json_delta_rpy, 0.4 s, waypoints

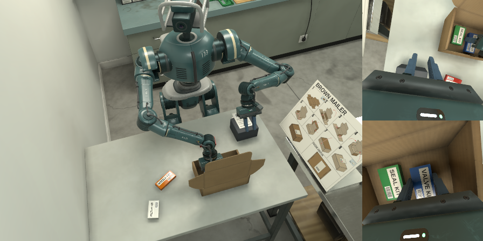R 556 -39 21, 38 -1 -93, 1 -100 1, 49. L 420 201 159, 44 0 -90, 0 -100 0, 28. Base. Camera 1217 -277 1284, -64 11 -76, 25 96 -8

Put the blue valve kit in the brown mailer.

{"right": {"position": {"x": 0.0, "y": 0.1, "z": 0.0}, "grip": 0.57}, "left": {"position": {"x": -0.1, "y": 0.1, "z": -0.1}}, "base": {"forward": 0.2, "left": 0.1, "turn_left": 0.0}}
